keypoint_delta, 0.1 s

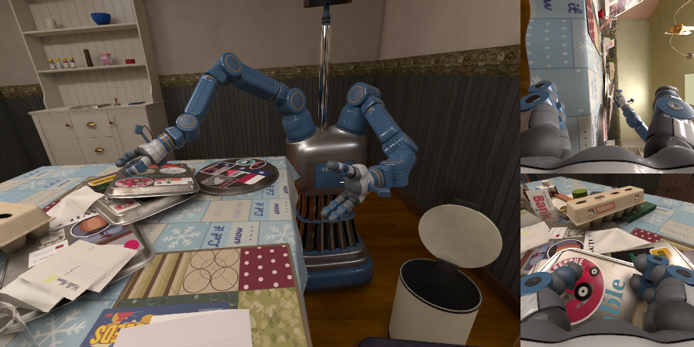R -397 231 662, -71 37 -59, -61 8 79, 59, tips 0 -42 111, 15 40 113, -15 40 113. L 166 287 559, -91 0 -42, 0 -100 0, 115, tips 0 72 116, 15 -71 118, -15 -71 118. Camera 1092, -2 38 93, 100 6 0

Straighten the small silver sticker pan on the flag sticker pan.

R499504499502501497496501504t500500500i500501500m500500500 L500500500t500500501i500500500m500500500
